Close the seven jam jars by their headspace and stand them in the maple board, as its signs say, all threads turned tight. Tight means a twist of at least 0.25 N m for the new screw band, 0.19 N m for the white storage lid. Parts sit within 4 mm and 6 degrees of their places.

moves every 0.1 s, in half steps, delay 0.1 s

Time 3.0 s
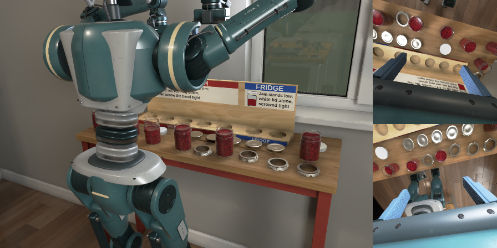C521 R519535511501600500588500453110e569494456 L473548547499600500412499547110e404507576

hold
hold
hold
hold
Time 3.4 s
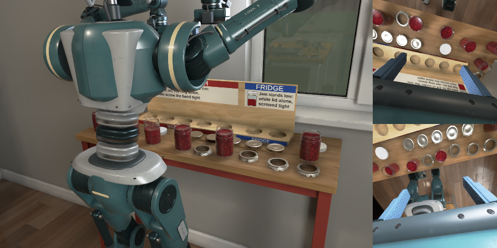C521 R519535512501600500588500453110e569494456 L473549547499600500412499547110e404507576

E497501
E481506
E457513
E439519
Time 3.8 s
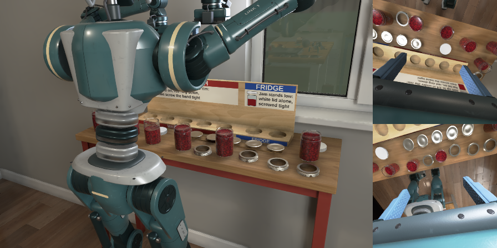C521 R519535512501600500588500453110e569494456 L473549548499600500412499547110e404507576

E441519
E461513
hold
hold
